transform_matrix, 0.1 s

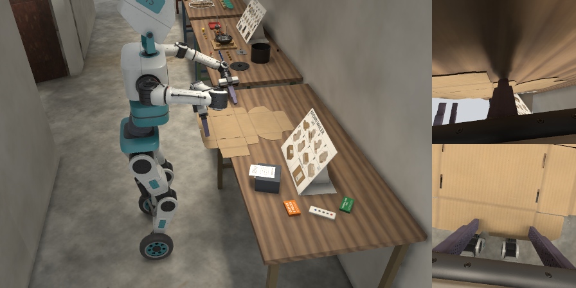R 328 -46 856, 14 0 -99, -1 -100 0, 112. L 557 228 839, 14 -83 -53, 99 17 0, 0. Base. Camera 86 -1776 2039, 14 79 -60, 98 -18 -1
right matrix: 0.990 -0.007 0.141 0.328 -0.007 -1.000 0.002 -0.046 0.141 -0.003 -0.990 0.856; gripper: 0.112
left matrix: -0.091 0.986 0.140 0.557 0.527 0.167 -0.834 0.228 -0.845 -0.002 -0.534 0.839; gripper: 0.000
base: 0.000 0.000 0.000

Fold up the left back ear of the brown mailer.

right matrix: 0.990 -0.007 0.141 0.331 -0.008 -1.000 0.002 -0.047 0.141 -0.003 -0.990 0.846
left matrix: -0.090 0.986 0.140 0.557 0.528 0.166 -0.833 0.228 -0.844 -0.001 -0.536 0.839
